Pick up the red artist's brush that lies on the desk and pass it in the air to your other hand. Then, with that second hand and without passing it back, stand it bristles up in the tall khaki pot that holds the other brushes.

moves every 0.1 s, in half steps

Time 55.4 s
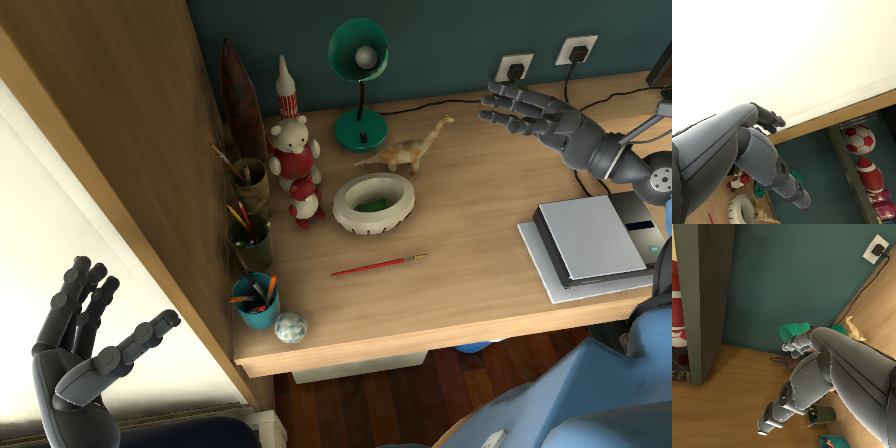C558 R559628379402483508501538592096t517487622i529606624m506607625r482607621e635649283 L449608300550484585582478447096t517513622i529394624m506393625r482393621e471664196

R501498496 L501498496
R501500496 L501500496
R501508498e498514499 L501508498e488506491
R501520498e496528501 L501520498e479516484
R501532498e496538499 L501532498e479528484
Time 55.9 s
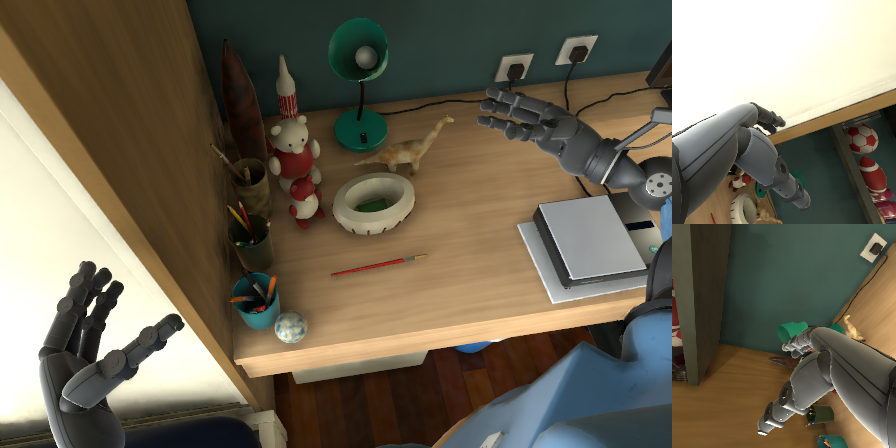C558 R558632379402483508501539592096t517487622i529606624m506607625r482607621e634652283 L449611300550484585582478447096t517513622i529394624m506393625r482393621e469666194

R501540498e495542497 L501540496e484534483
R501548498e493544494 L501550496e489538480
R501546496e493544496 L501548496e492538485
R503540497e495542497 L501542498e491538494
R502536499e496540499 L501536498e491538495
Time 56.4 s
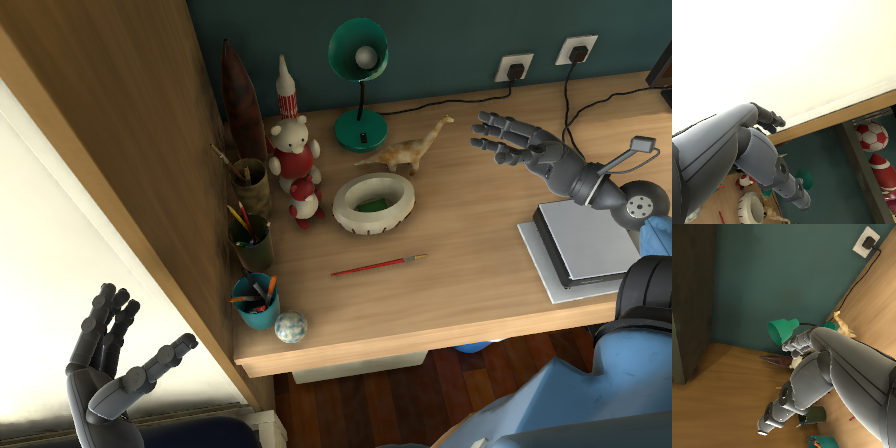C558 R558643379402483508501538592096t517487622i529606624m506607625r482607621e632664282 L449623300550484585582478447096t517513622i529394624m506393625r482393621e466676190

R501538498e496540499 L501538496e493538496
R501540498e496540499 L501540496e493538496
R501536496e498538499 L502536499e492538498
R501536496e496538499 L502536499e492538498
R501538498e496540499 L501538498e493538496
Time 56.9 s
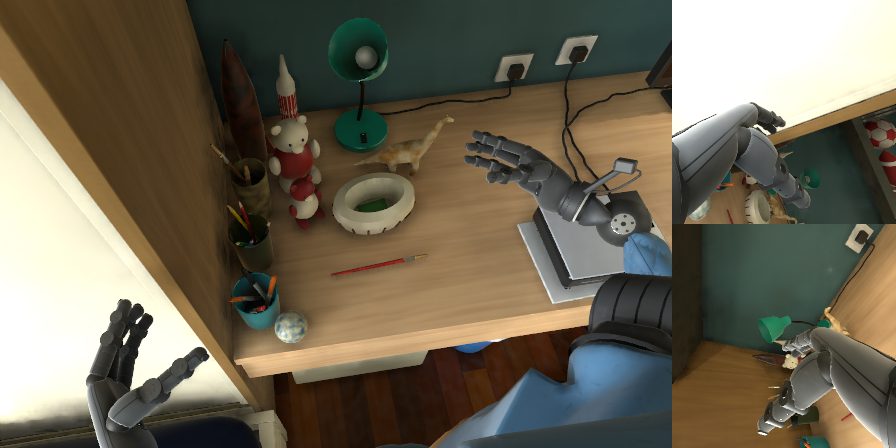C558 R558656379402483508501538592096t517487622i529606624m506607625r482607621e631675281 L449636300550484585582478447096t517513622i529394624m506393625r482393621e464687189

R501536498e496538499 L501536496e492538498
R501534496e496538499 L501534496e492538500
R503536497e495538497 L501538496e492540498
R502538499e494540498 L501538498e492540498
R501540498e494540498 L501538498e492540498
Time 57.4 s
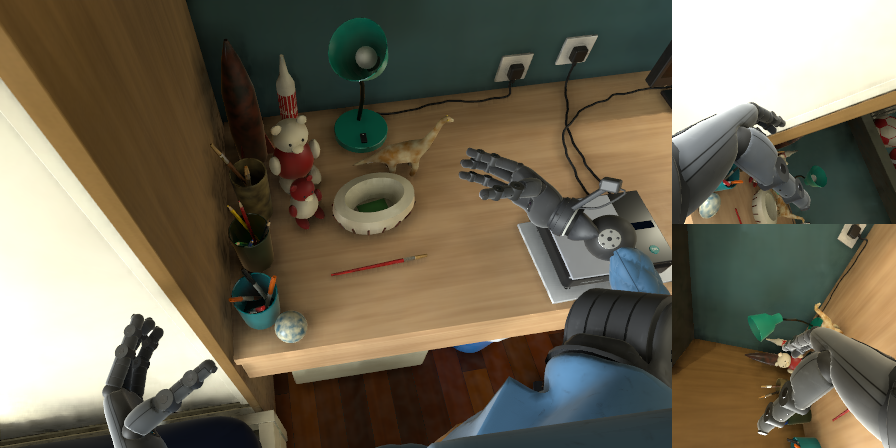C558 R558667379402483508501539592096t517487622i529606624m506607625r482607621e630686281 L449647300550484585582478447096t517513622i529394624m506393625r482393621e462698188

R501538498e492540498 L502538499e492540498
R501534496e494538498 L503536497e492540498
R503528497e498536499 L503528497e489538503
R502518499e499528502 L501518496e486530505
R501506498e499516502 Le491514502
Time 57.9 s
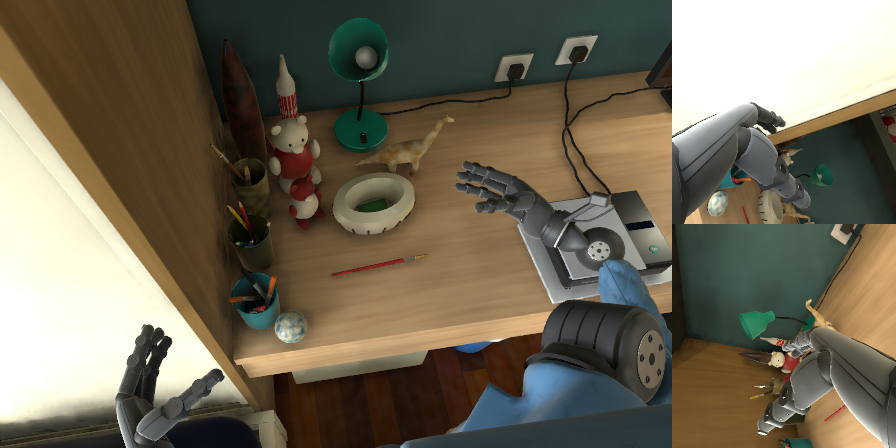C558 R559675379402483508501539592096t517487622i529606623m506607625r482607621e629696280 L449655300550484585582478447096t517513622i529394624m506393625r482393621e459708189

hold
L503498497
hold
hold
hold
Lm500504500
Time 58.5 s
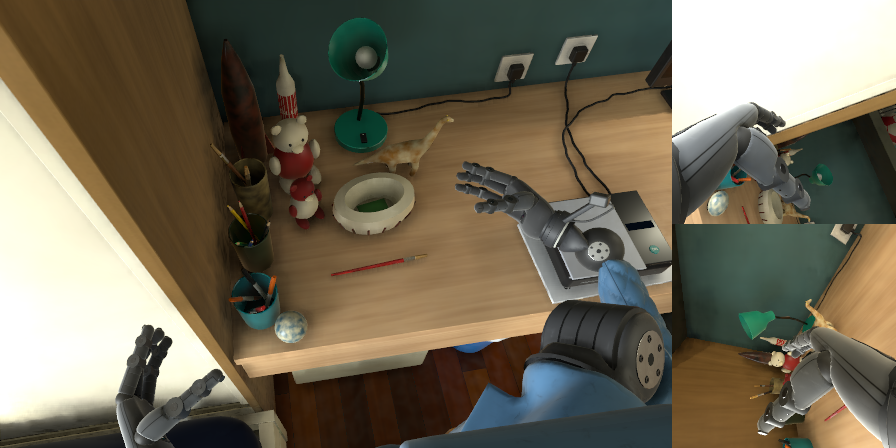C558 R558675379402483508501539592096t517487622i529606624m506607625r482607621e629696280 L449655300550484585582478447096t517513622i529394624m506393625r482393621e459709189

Lm500524498r501516502
Lm500550481r504543493
Li500501500m500555457r505562466
Lm500534457r503547449
Lm500512474r501522459
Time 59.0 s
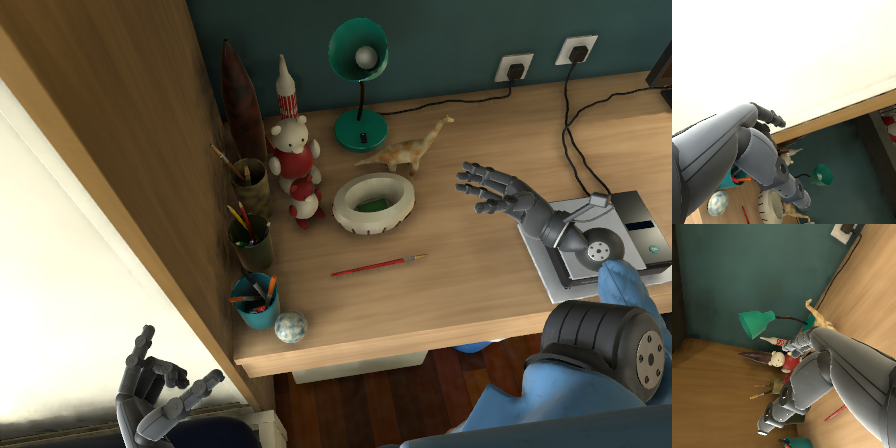C558 R558675379402483508501538592096t517487622i529606624m506607625r482607621e629696281 L449655300550484585582478447071t517513622i529395624m506454582r487459581e459709189

Lm500503492
Lm500501495r500501493
L502498499t500499500i499504501r500499495
R492516492502496492500 L511504499499502504500t500493502i499512502
R479538486505492483500 L519512497498504506500t500488502i499516499
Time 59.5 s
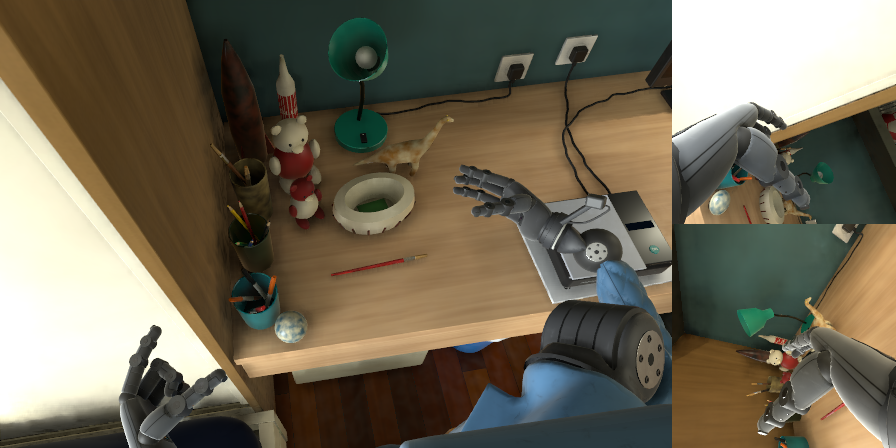C558 R557678378401487506501538593096t517487622i529606623m506607625r482607621e629696280 L450656300551486585582479447063t517509623i528404625m506456575r487460567e459709188

R470556482505490474500 L526518497496506507500t500486501i499513496
R463566478506488471500 L532520498495506511500i499511489
R461568477506488469500 L535522501494506513500i499511486
R461566477506488469500 L534526503494508513500t500497495i499511489
R461564477506486469500 L536528505494510515500t500492490i499510495
